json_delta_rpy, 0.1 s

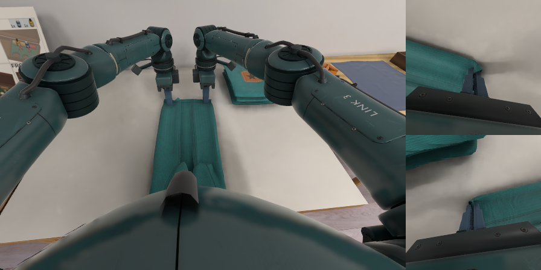R 603 -67 796, -13 1 -99, -99 0 13, 4. L 605 69 797, -11 1 -99, 99 0 -11, 5. Base. Head -6 52. Camera 104 -7 1211, 62 -6 -78, -10 -100 0

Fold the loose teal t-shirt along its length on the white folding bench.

{"right": {"position": {"x": -0.3, "y": 0.0, "z": 5.2}, "rotation": {"roll": 0.0, "pitch": -0.5, "yaw": 0.0}, "grip": 0.06}, "left": {"position": {"x": -0.7, "y": 0.1, "z": 5.1}, "rotation": {"roll": 0.0, "pitch": -0.5, "yaw": 0.0}, "grip": 0.06}}
